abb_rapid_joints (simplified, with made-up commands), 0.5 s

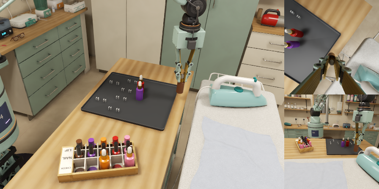R joints -27 51 75 0 54 -89, 867 430 145, 1 0 -100, 89 45 1, 20. Torso joints 148. Camera 956 -569 729, -22 78 -58, 95 30 4
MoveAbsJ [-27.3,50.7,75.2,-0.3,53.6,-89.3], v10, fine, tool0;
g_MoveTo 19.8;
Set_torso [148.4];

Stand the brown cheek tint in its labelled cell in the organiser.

MoveAbsJ [-21.8,42.7,90.3,-0.1,47.1,-94.8], v300, fine, tool0;
g_MoveTo 14.2;
